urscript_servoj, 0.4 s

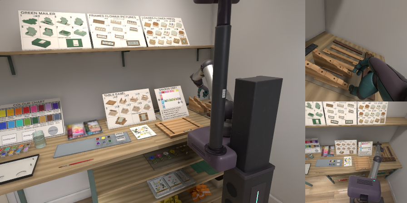R joints 20 56 1 51 -40 52 95, 716 -331 176, 26 -1 -97, -1 -100 1, 35, tips 15 22 124, 24 72 125, 6 72 125, -10 40 66, -21 39 60. Torso joints 689. Base. Camera -564 596 580, 91 -31 -27, -34 -94 -4
servoj([0.3560, 0.9837, 0.0103, 0.8934, -0.6976, 0.9149, 1.6576])
rq_move(162)
set_thumb([0.015, 0.022, 0.124])
set_index([0.024, 0.072, 0.125])
set_middle([0.006, 0.072, 0.125])
set_ring([-0.010, 0.040, 0.066])
set_little([-0.021, 0.039, 0.060])
set_torso([0.689])
set_base([0.000, 0.000, 0.0000])

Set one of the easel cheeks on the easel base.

servoj([0.3566, 0.9766, 0.0101, 0.9022, -0.6977, 0.9129, 1.6587])
rq_move(161)
set_middle([0.006, 0.071, 0.125])
set_base([0.082, -0.051, 0.0504])
